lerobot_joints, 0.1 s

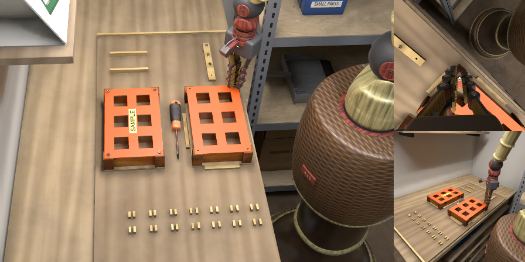R joints 55 -2 41 114 0 26 102, 255 -317 88, 0 0 -100, -39 92 0, 8. Torso joints 299. Base. Camera 978 623 1208, -35 -55 -75, -87 48 5
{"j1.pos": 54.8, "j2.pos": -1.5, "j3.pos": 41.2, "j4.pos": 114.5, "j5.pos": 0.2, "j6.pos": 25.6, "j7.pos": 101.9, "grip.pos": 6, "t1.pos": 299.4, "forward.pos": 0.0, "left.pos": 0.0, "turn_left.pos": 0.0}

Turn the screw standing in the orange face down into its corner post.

{"j1.pos": 54.6, "j2.pos": -1.7, "j3.pos": 41.3, "j4.pos": 114.9, "j5.pos": 0.2, "j6.pos": 25.5, "j7.pos": 131.7, "grip.pos": 5, "t1.pos": 299.4, "forward.pos": 0.2, "left.pos": 0.0, "turn_left.pos": 0.0}
